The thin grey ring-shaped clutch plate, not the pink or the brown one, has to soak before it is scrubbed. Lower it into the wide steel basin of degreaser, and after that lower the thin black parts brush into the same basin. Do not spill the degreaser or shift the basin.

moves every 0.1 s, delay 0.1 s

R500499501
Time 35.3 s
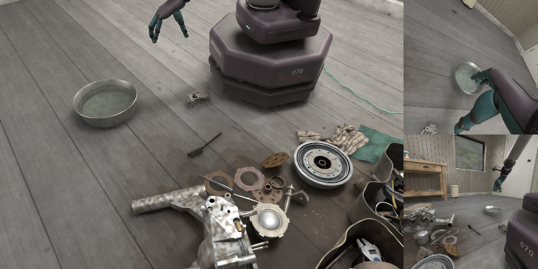C545 R475620493500600500404500473096t515488623i521606624m504606625r487607622l472604602e562508520

hold
Ri501500500r500489501l500498501
R500499500i502500500m501500500r500458494l502476507
Ri502500500m502500500r502437467l506446496
Rm502500500r503450448l507439468
Rl505462455
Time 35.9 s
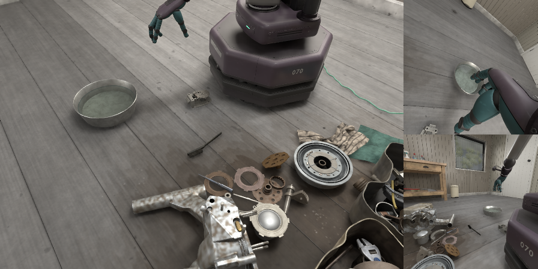C545 R475620493500600500404500473096t515488623i523605624m505606625r488550602l476562605e563508520

Rl501489465
Rl500500486
Rt500501500i500499500m500499500r500501495l500501494
R503501497499501499500t500512501i500485501m500488500
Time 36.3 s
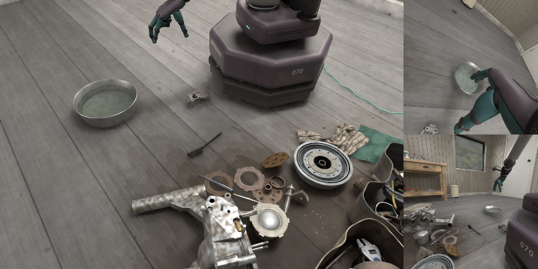C545 R475620493500600500404500473096t515488623i523605624m506606625r490540570l478538563e563508520

R507504492498503498500
R514508483496507495500t500514501i501487500m500488500r500500499
R522512474494511492500t500512500i501489500m500488500
R531516463492515489500t500513500i500488500m500488500
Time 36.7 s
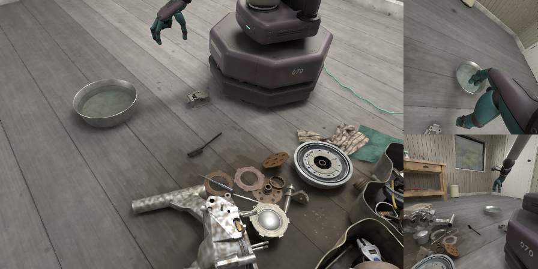C545 R478622489503600497403503477074t515502624i524589625m506593625r490540566l478539560e565510516

R538520455490519486500t500513500i500488500m500488500
R543523449489521485500t500510500i500495500m500489500
R545525446488522484500t500503500i500496500m500495500
R546526445487522483500t500502500m500496500
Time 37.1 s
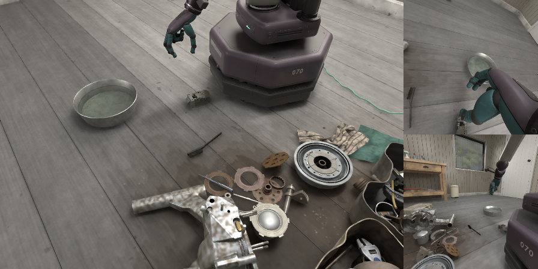C545 R490629473516597484401516498046t515517624i524577625m506577625r490540566l478539560e572516504

R546526444487523483500t500502500i500497500l500500499
R547526445487523483500t501512498i499493499m500494498r500500497l501501498e520523472
R547526445488523483500t500504500i500498500m500498500r500500499l501500500e520524474
R548526445488522483500t500498500i500502500m500501500r500500501e517524476
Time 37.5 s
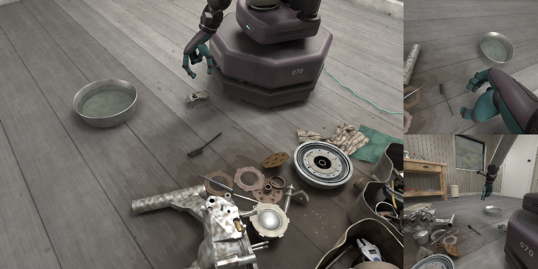C545 R506637453527589464408536519034t516523624i523571625m506573624r490540565l479539559e579524494

R547526445488522483500l500500501e514523479
R548526445487523483500i500503500r500500501e513523480
R548527445487523483500e512523481
R548527445487523483500e511525481
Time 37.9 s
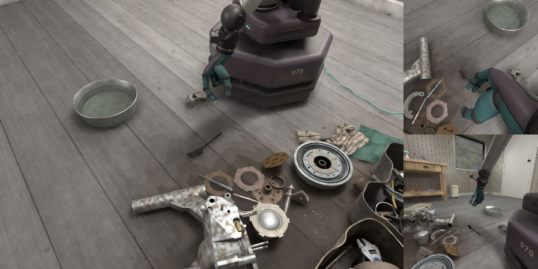C545 R522646433531577444425556535041t515519624i524575625m506575625r490540566l479539560e584532487

R547528445487523483500
R545530444488522483500
R543533444488522483500
R539536443488522484500e502537475
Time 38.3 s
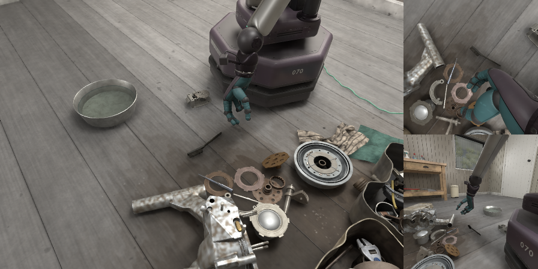C545 R535654416528563428444572542042t515518624i523575625m506575625r490540566l479539560e586538482

R535540443487523484500e500542474
R530543443487523484500e496547473
R525547443487523483500e490552473
R519546447488521484500e487554475
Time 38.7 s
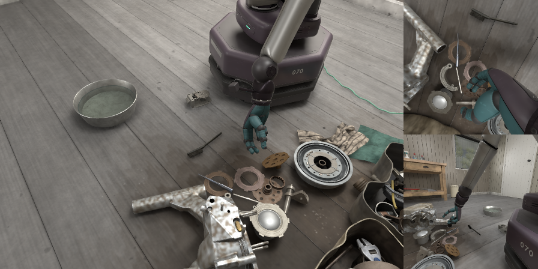C545 R547667396517548414470586541042t515518624i523575625m506575625r490540566l479539560e586552474

R513544454490519486500
R507536464492515489500
R503527474494511492500
R501516483495507496500
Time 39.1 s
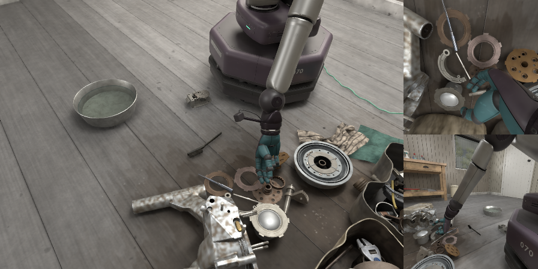C545 R552682378502534406496594534042t515518624i523575625m506575625r490540566l479539560e581571466

hold
R500502497
R499500500500500500500
hold
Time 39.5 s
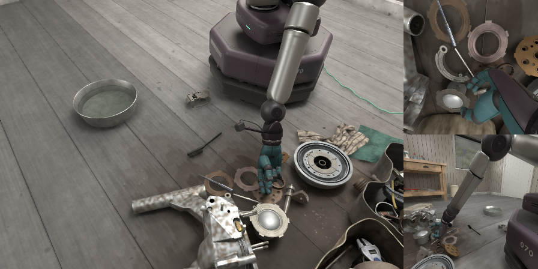C545 R552685375499531405500595531042t515518624i523575625m506575625r490540566l479539560e580574465

hold
hold
R499503497t500505500i500493500m500493500
R498507493i500490500m500490500
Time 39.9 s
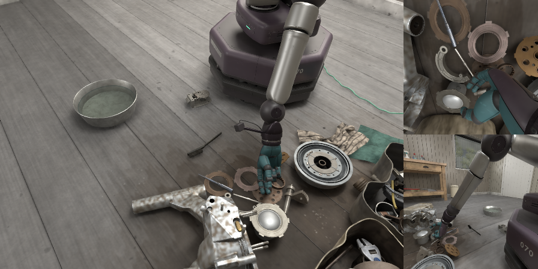C545 R551686375499531405500595531042t515519624i523575625m506575625r490540566l479539560e580575465

R497515487t500505500i500495500m500495500
R497519483t500504500i500496500m500496500
R497518480t500503500
R498513480t500504500
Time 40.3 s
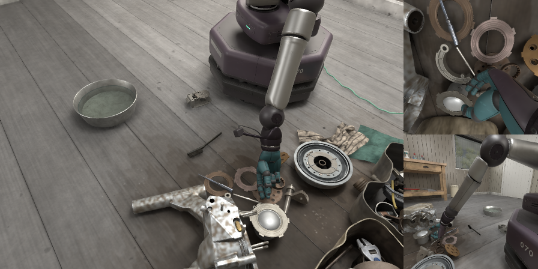C545 R551690371499531405500595531029t515524624i524568625m506567625r490540566l479539560e578580464

R499506482i500498500m500499500
R500502485t501511497i499494498m500494498r500500498l500500498
Rt500503500i500498500m500498500r500500499l500500499
R500500495t499499501i500502501m500501501r499500500l500500501
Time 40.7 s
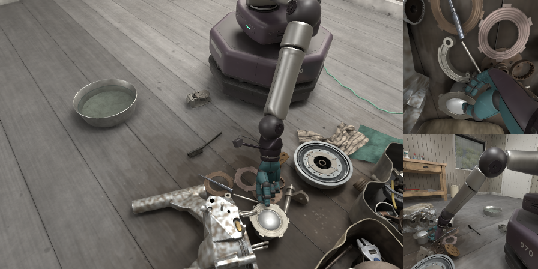C545 R550693364499531405500595531015t516532623i523562624m506562624r490540565l479539559e579590463

Rr500500501l500500501
R500499500
Rt500499500
hold
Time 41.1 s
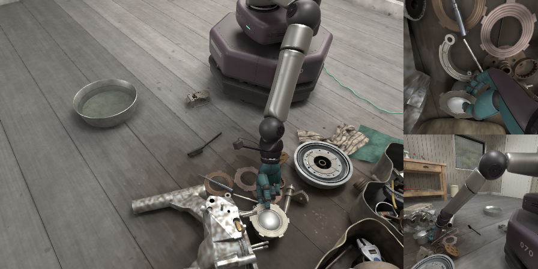C545 R550694364499531405500595531021t515529625i523565626m506565626r490540566l479539560e579591463

hold
hold
hold
R500498500
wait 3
Rt500506500i500493500m500494500
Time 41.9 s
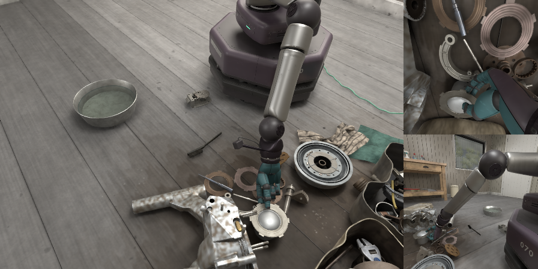C545 R550693364499531405500595531022t515528625i523565626m506565626r490540566l479539560e579590463

hold
Ri500493500m500494500
Rt500505500i500493500m500494500
Rt500505500i500493500m500494500
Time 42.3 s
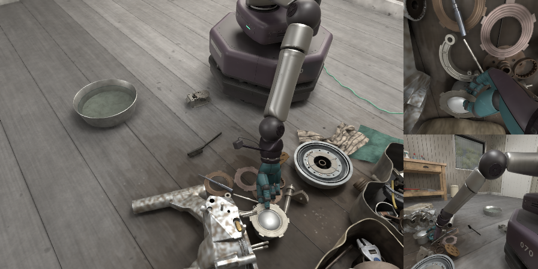C545 R550693364499531405500595531008t515535625i523557626m506558626r490540566l479539560e579590463

Rt500505500i500493499m500494499
R500497500t500505500m500495499
R500493500t500504499i500496499m500498499
R500486501t501511496i499494498m500496498r500500498l500500498
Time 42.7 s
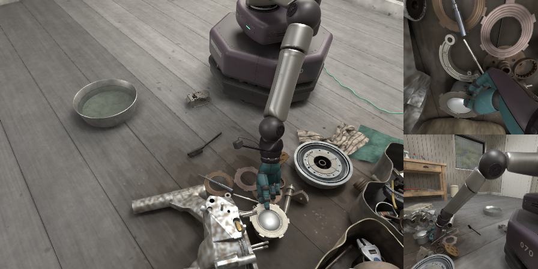C545 R550693364499531405500595531000t515537625i524553626m506553626r490540566l479539560e579590463

R500477502t502518493i497490496m499492496r500500497l501500497
R500468505t502519492i497490496m499491495e508472503
R500462512t502519492i497490496m499490495r500500497l501501497e507461505
R500461518r500500497e505455507
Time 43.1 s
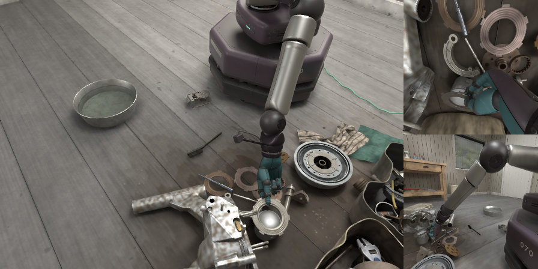C545 R550684365499531405500595531000t515539624i524551626m506552625r490540563l479539556e581581464

R500467520l500500498e502459507
R500476517r500500497l500500498e502469507
R500486511
Rm500492496r500501497l500501498
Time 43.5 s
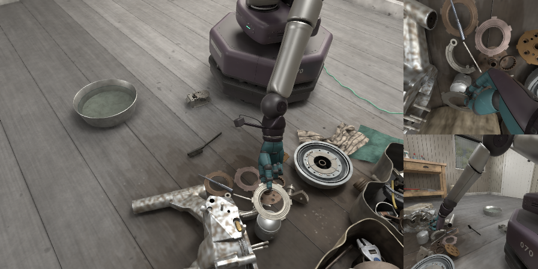C545 R550675370499531405500595531000t515539624i524551626m505552625r491540560l479540554e581570466

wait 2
Rr499501499l500501499
hold
R497498503
R492496508500502500500t503520492r500501499l500500499
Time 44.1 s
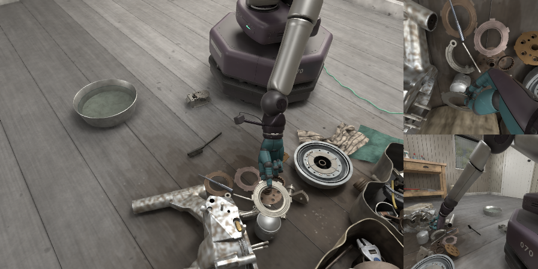C545 R550674371499531405500595531000t515539624i524551626m506552625r490542557l478542552e581568467

R482494515500504499500
R472492524501507499500
R461490533502510499500e486478505
R453488541502512499500e486475507
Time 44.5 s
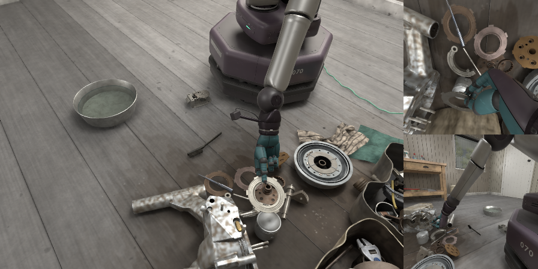C545 R544673377494532405502595531000t515539624i524551626m506552625r490542556l478542551e577563468

R445488547502514499500e485476507
R442489550502515498500e483478507
R440491551502515498500e482481506
R440493551502515498500e481485505
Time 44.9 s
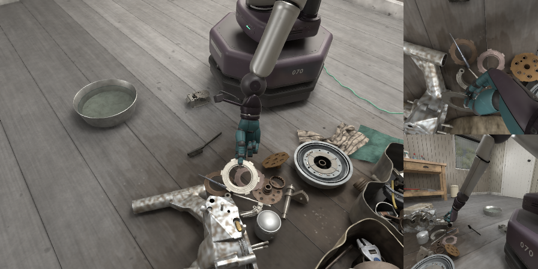C545 R528670390482534408508594533000t515539624i524551626m506552625r490542556l478542551e574556470

R440494551502515499500e479488504
R440496551503516499500e478491504
R440497551503516499500e475492504
R439498551503516499500e473496503
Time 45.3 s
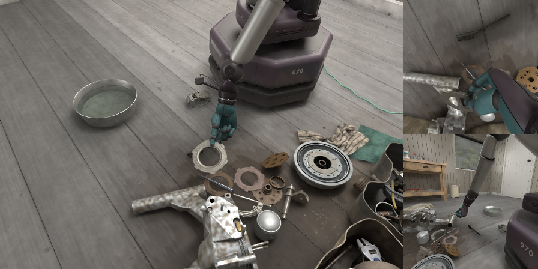C545 R505668410465537414517593533000t515539624i524551626m506552625r490542556l478542551e565551472

R440498551502515498500e470497503
R440498550502515499500e469499503
R440499550502515499500e466500504
R440499550502515499500e465501505
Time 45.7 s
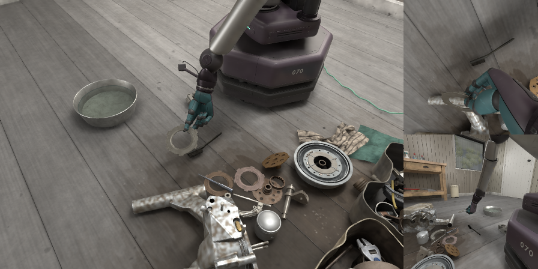C545 R487667426453540421524592532000t515539624i524551626m506552625r490542556l478542551e557550473

R439499551503516498500e464503506
R439498550502516498500e464504507
R440498550502516498500e464506507
R439498550502515499500e464508507
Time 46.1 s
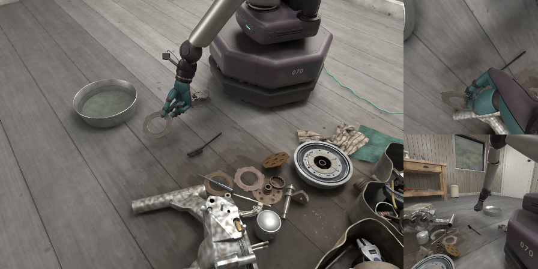C545 R464668445439543434532590530000t515539624i524551626m506552625r490542556l478542551e543551476

R440499550503515499500e464511507
R439499550503515499500e465514507
R439499550502515499500e465517508
R439498550502515499500e466520508
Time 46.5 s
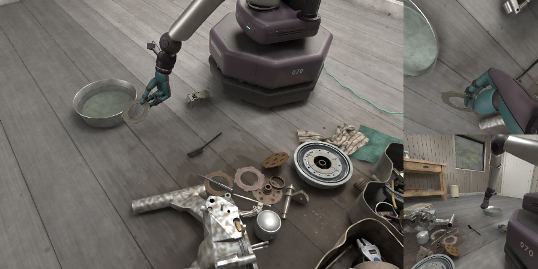C545 R444668463429546447538589526000t515539624i524551626m506552625r490542556l478542551e531555478

R439499550502515499500e465523509
R439499550502514499500e464525511
R439502550502512499500
R439508549502510499500
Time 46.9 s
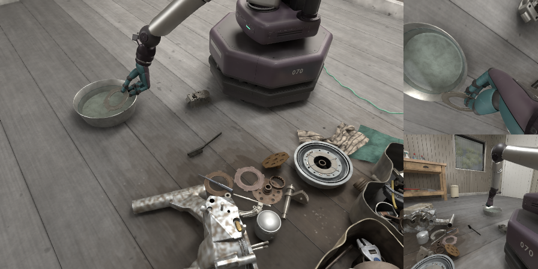C545 R423668481422549460544587521000t515539624i524551626m506552625r490542556l478542551e518563482

R442520546
R447534540500504500500
R458545531e459550527
R472550519e471549521
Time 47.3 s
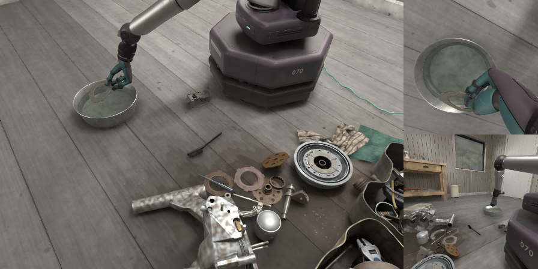C545 R406673495420550467546587519000t515539624i524551626m506552625r490542556l478542551e507573489

R484547509e480545515
R492539502t504520492i497490496
R496531500
R498524499
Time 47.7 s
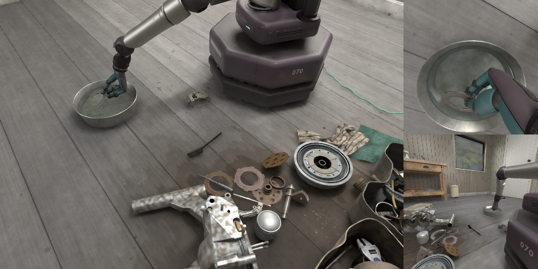C545 R398691500420550467546587519000t515539624i523551626m506552625r490542556l478542551e498590496

R499518500t502519493i498489496m500491496
hold
hold
hold
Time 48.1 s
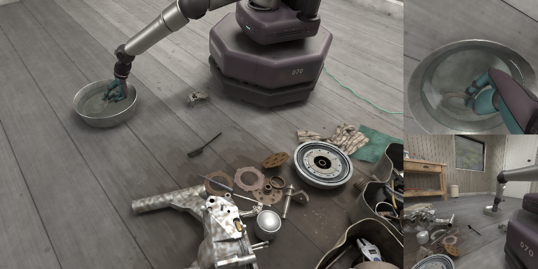C545 R398696500420550467546587519000t515538625i524550626m507552625r490542556l478542551e497593497

hold
R504497501t502517493i497493497m498493496l500500501
R507495503t501502498i500506500m499506499r500498502l501499503
R510493504t500484500i501523502m500516500r500498507l501498507
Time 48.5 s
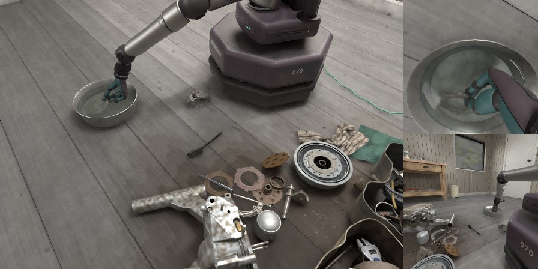C545 R398696500420550467546587519000t515538624i524550626m507552625r490542556l478541551e497592497

R510491505t500477500i501524500m501524500r500498509l500498505
R509486504i499517499m500521500
R507479503500499500500t500490500i499510499m499511500r500501503l500500502
R504469502502496500500r500500501e507477494
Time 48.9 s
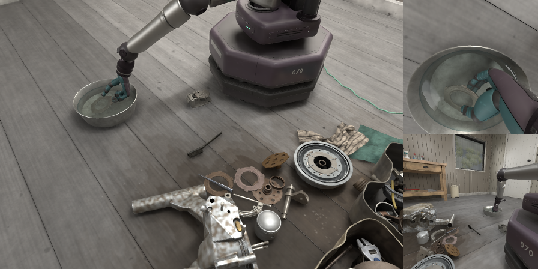C545 R401693501420549467546587519043t515517624i524573626m507576625r490540565l478539557e498586496

R502463502503491501500l501500502e507475495
R500466502506486502500
R499476503507481503500
R499485502509478504500
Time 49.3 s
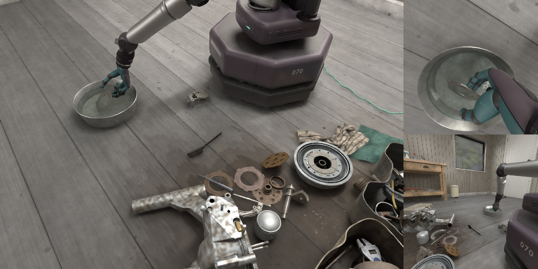C545 R402683502422550462543587525047t515516624i524578626m506578625r490540566l479539559e500580494

R498489502509476504500
R498490502509476504500
R498490502509476504500
R498489501509476505500
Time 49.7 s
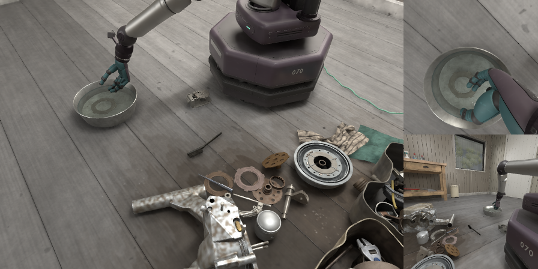C545 R402678502434552446529584546047t515516624i524578626m506578625r490540566l479539559e499576496

R498490502509476505500e498497503
R498490502509476504500e498498503
R498489502509476504500e498496504
R499489500509477504500
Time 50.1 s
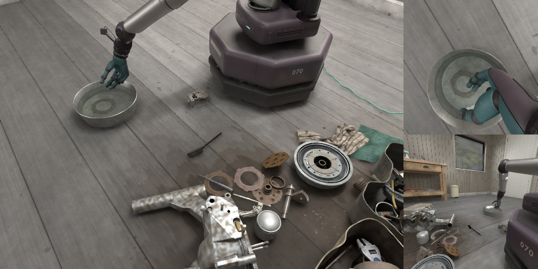C545 R402675502448556435510579560047t515516624i524578626m506578625r490540566l479539559e499574498

R500489499510477504500
R507491494511477504500
R516492488512478503500
R533494475514481501500
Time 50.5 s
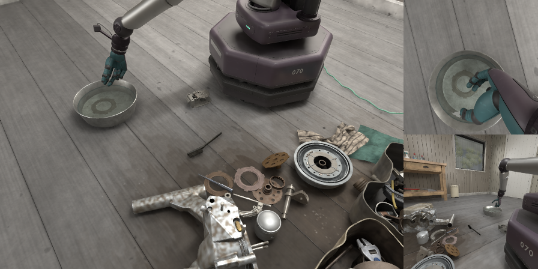C545 R403673501461561431491573568047t515516624i524578626m506578625r490540566l479539559e499572498

R548497464516485499500e542491460
R560500456517488498500e556495450
R565501454516491498500e564500449
R566501453516492498500e569505452
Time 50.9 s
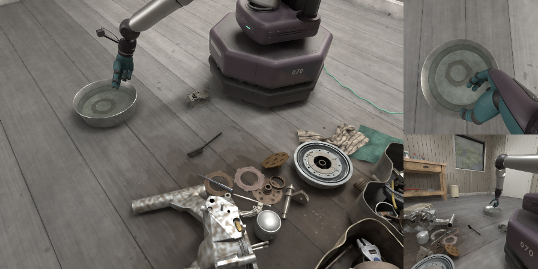C545 R417672491475573436477560577047t515516624i524578626m506578625r490540566l479539559e510569487

R566502453516493497500e571509458
R566502452516493497500e572515463
R566503452516493497500
R567503452515492498500
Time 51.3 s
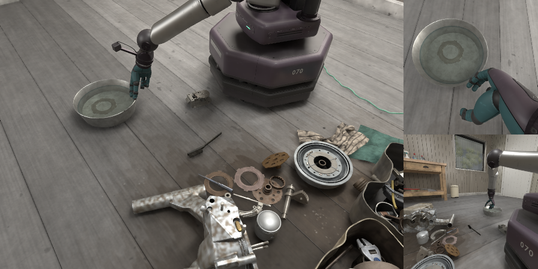C545 R439673475483584449472546584047t515516624i524578626m506578625r490540566l479539559e533571472

R567503452515492498500
R567503452515492498500
R566503452516492497500e560523492
R566505452516492497500e553527495
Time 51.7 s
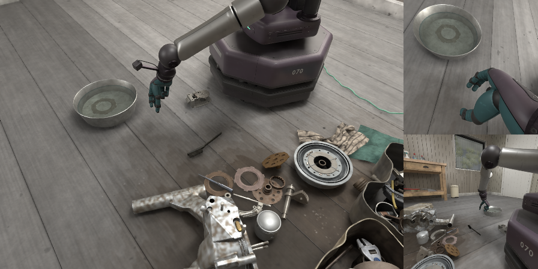C545 R461675459489592463465531588047t515516624i524578626m506578625r490540566l479539559e556576464

R565508453516491497500
R564516453517491498500
R560524456517491498500
R549534464516491498500
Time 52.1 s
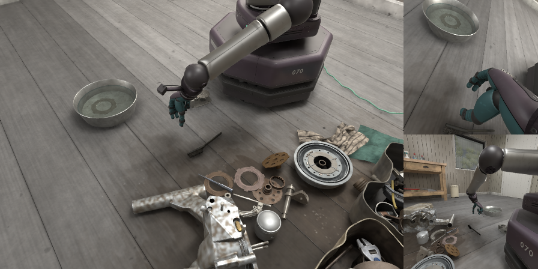C545 R485679441496598483456513589047t515516624i524578626m506578625r490540566l479539559e575588463

R536539473513493497500
R521536484510495498500
R510529492506496498500
R504518497503498499500
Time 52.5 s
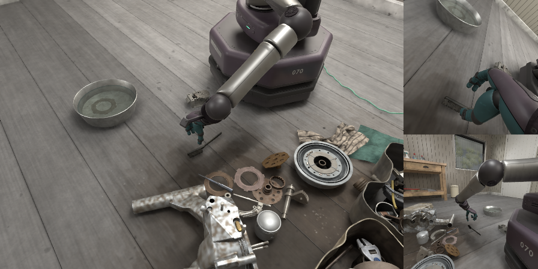C545 R497691433499600498449501586047t515516624i524578626m506578625r490540566l479539559e573600463

hold
hold
hold
R500505500t500501500i500498500
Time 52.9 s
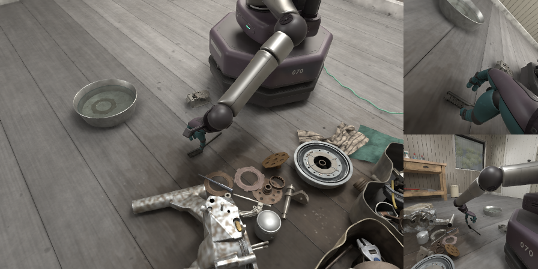C545 R498695433500600500448500585047t515516624i524578626m506578625r490540566l479539559e572602463

R501512500t500506499i499496499m500497499
R501521500500499500500t500503500m500496500e495518502
R501526500t500507499i499496499e493521503
R500524500t500499500i500501500m500501500e494520504
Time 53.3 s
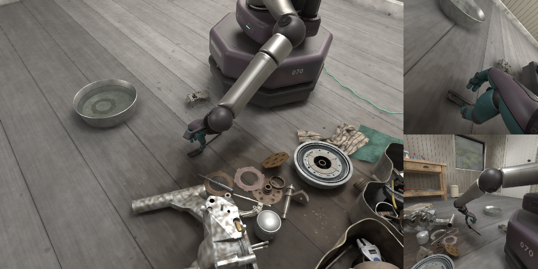C545 R498699432500600500448500585040t515520624i523574625m506575625r490540566l479539559e571606464

R500520500t500499500i501501500m500500501
R500511500m500499500
Rm500499500
hold
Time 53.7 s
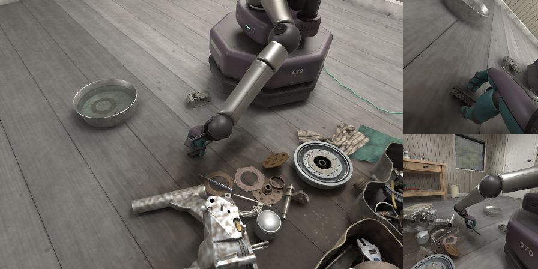C545 R498705432500600500447500585040t515520624i524574625m506575626r490540566l479539559e569610465

hold
R500500500t500511500i500489500m500488500
R500501500
Rt500511500i499489500m500488500
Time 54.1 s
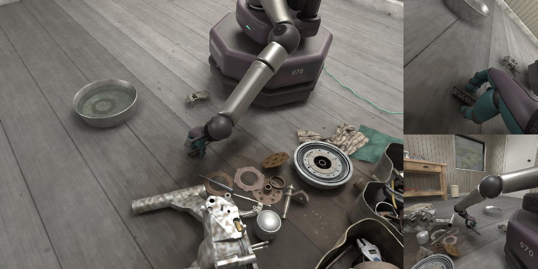C545 R498706432500600500447500585035t515522624i524572625m506572625r490540566l479539559e569610465

Rt500507500i499493500m500498499
R500501500t501504499i499500500m500498499
Rt501511496i499497498m500495497r500500497l500500498
Rt502516494i499494497m500492496
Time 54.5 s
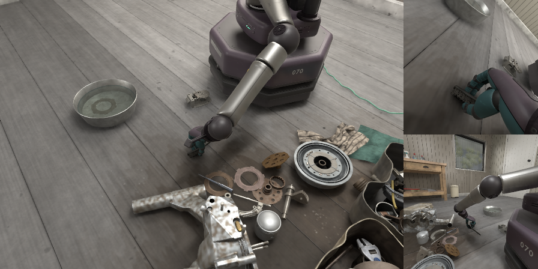C545 R498706432500600500447500585021t515528625i524564626m506564626r490540566l479539559e569610465

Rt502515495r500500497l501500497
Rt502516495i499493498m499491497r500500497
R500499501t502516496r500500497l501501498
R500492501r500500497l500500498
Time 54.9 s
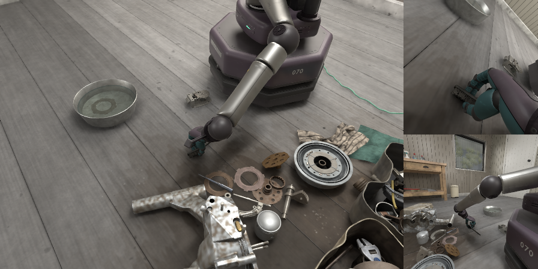C545 R498706432500600500447500585020t515529624i523564625m506563625r490540562l479539556e568610465

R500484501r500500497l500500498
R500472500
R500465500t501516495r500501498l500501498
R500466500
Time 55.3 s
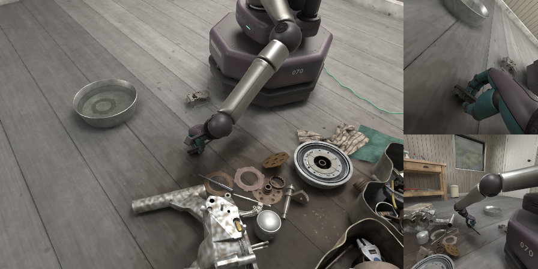C545 R498701432500600500447500585019t516529624i523564625m506563625r490540559l479540554e571605464

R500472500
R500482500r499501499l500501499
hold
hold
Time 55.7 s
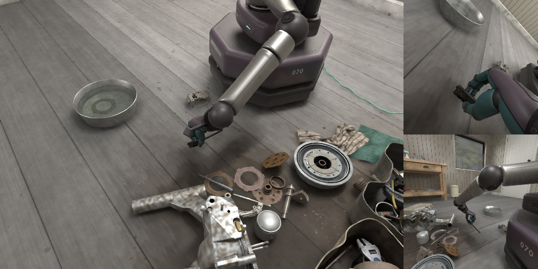C545 R498692432500600500447500585019t515529624i523564625m506563625r490541557l478541552e573600463

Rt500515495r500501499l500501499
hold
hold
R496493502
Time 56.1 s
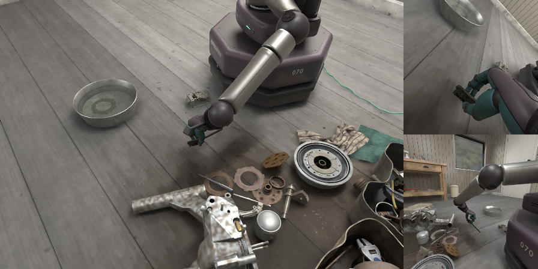C545 R498692432500600500447500585019t515529624i523564625m506563625r490542556l478542551e573600463

R491486505
R482475509
R473467514500499500500e495482498
R459462520500496500500e492479499
